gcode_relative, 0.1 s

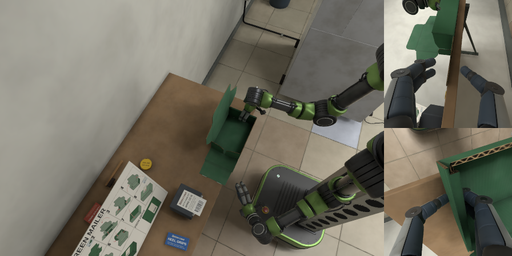R 509 -119 823, 11 22 -97, 15 96 23, 3, tips 0 -5 141, 12 13 146, -12 17 147. L 385 248 800, 73 -68 12, 9 -8 -99, 47, tips 0 33 146, 12 -31 147, -12 -31 147. Base. Camera 411 656 2043, 23 -42 -88, -88 -47 -1

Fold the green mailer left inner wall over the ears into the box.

T1 G91 G1 X-1.2 Y-0.2 Z0.0 A0.0 B0.0 C0.0 S0.0
T2 G91 G1 X0.0 Y0.0 Z0.0 A0.0 B0.0 C0.0 S47.0
